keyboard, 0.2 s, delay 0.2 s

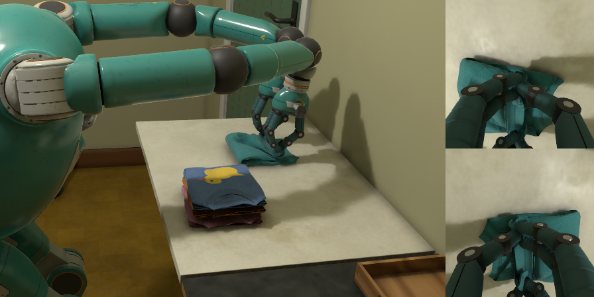R 173 592 1339, -16 99 -3, -96 -16 -23, 0, tips 0 -7 143, 12 6 144, -12 6 144. L 146 594 1443, -17 98 -3, 95 17 24, 0, tips 0 5 142, 12 -5 145, -12 -7 144. Base. Camera 1418, 2 41 91, 100 -6 0

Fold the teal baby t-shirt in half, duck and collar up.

R> d1 f1 L> d1 f1 w1
